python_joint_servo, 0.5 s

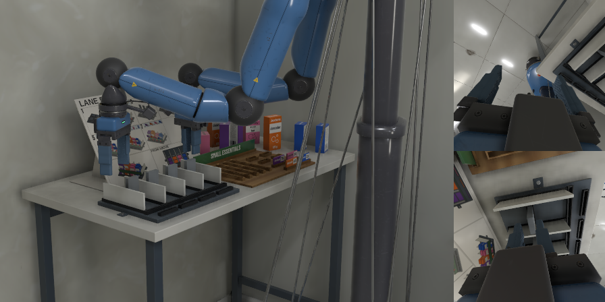R joints -16 3 98 0 -101 130, 442 -114 110, 0 -1 -100, -91 40 -1, 25. L joints 15 13 97 0 -110 -15, 495 328 175, 0 0 -100, 0 -100 0, 94. Torso joints 832. Base. Camera -195 1865 640, 25 -94 -25, -97 -26 0
right.servo_j([-0.277, 0.055, 1.712, -0.008, -1.765, 2.262])
right.gripper.move(0.025)
left.servo_j([0.264, 0.228, 1.699, 0.000, -1.923, -0.264])
left.gripper.move(0.094)
torso.move(0.832)
base.move(0.000, 0.000, 0.000)

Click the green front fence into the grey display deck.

right.servo_j([0.039, -0.019, 1.818, -0.005, -1.796, 1.946])
right.gripper.move(0.020)
